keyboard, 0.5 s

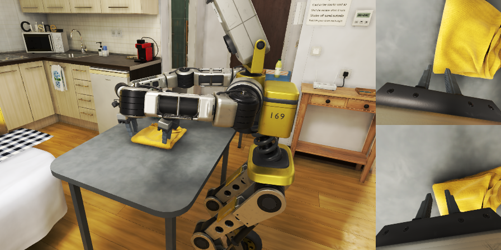R -251 486 988, 13 99 7, 37 -11 92, 31. L -87 486 924, -12 97 19, 37 -13 92, 31. Base. Camera 545, 1 41 91, 100 -2 0

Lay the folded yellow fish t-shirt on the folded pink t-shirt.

R> a1 f16 s2 z4 L> a1 f16 s1 z6
